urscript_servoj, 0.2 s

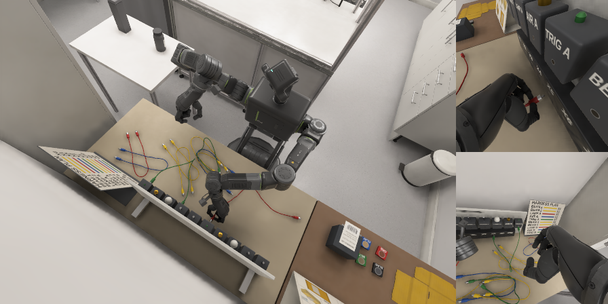R joints 155 50 -92 101 -85 105 -93, 450 -248 383, 16 23 -96, 82 -57 0, 12, tips 17 28 106, 17 66 108, 6 43 74, -10 40 66, -21 39 60. L joints 103 -3 -96 57 -119 99 -26, 665 10 37, 43 -16 -89, -7 -99 15, 3, tips 18 -33 107, 19 -56 108, 7 -46 62, -10 -43 55, -22 -43 50. Torso joints 174. Base. Camera 820 72 1105, -42 -16 -89, -51 85 9
servoj([2.6988, 0.8794, -1.6110, 1.7597, -1.4757, 1.8285, -1.6284]) # right
rq_move(224) # right
set_thumb([0.017, 0.028, 0.106]) # right
set_index([0.017, 0.066, 0.108]) # right
set_middle([0.006, 0.043, 0.074]) # right
set_ring([-0.010, 0.040, 0.066]) # right
set_little([-0.021, 0.039, 0.060]) # right
servoj([1.7994, -0.0465, -1.6796, 0.9881, -2.0776, 1.7196, -0.4554]) # left
rq_move(248) # left
set_thumb([0.018, -0.033, 0.107]) # left
set_index([0.019, -0.056, 0.108]) # left
set_middle([0.007, -0.046, 0.062]) # left
set_ring([-0.010, -0.043, 0.055]) # left
set_little([-0.022, -0.043, 0.050]) # left
set_torso([0.174])
set_base([0.000, 0.000, 0.0000])

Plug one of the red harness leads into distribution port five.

rq_move(223) # right
servoj([1.7976, -0.0638, -1.6821, 0.9420, -2.0798, 1.7042, -0.4794]) # left
rq_move(255) # left
set_thumb([0.019, -0.042, 0.103]) # left
set_index([0.021, -0.046, 0.101]) # left
set_ring([-0.011, -0.043, 0.056]) # left
set_little([-0.022, -0.043, 0.051]) # left
set_base([0.000, 0.000, 0.0003])
